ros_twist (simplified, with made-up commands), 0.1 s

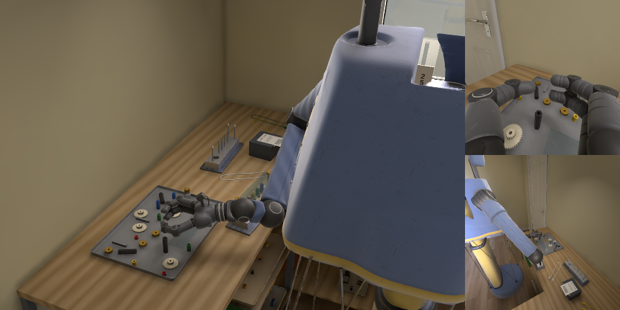R 620 -62 143, 93 34 -17, 35 -94 4, 24, tips 0 -24 159, 15 22 160, -15 22 160. Base. Camera -69 1045 1127, 32 -80 -50, -93 -38 1

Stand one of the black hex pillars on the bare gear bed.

twist: {linear: {x: -0.008, y: 0.001, z: -0.017}, angular: {x: -1.01, y: 0.27, z: 0.24}}
gripper: {position: 0.024}
thumb: {thumb_x: 0.000, thumb_y: 0.000, thumb_z: 0.000}
index: {index_x: 0.000, index_y: 0.000, index_z: 0.000}
middle: {middle_x: 0.000, middle_y: 0.000, middle_z: 0.000}
cmd_vel: {linear: {x: 0.000, y: 0.000}, angular: {z: 0.00}}
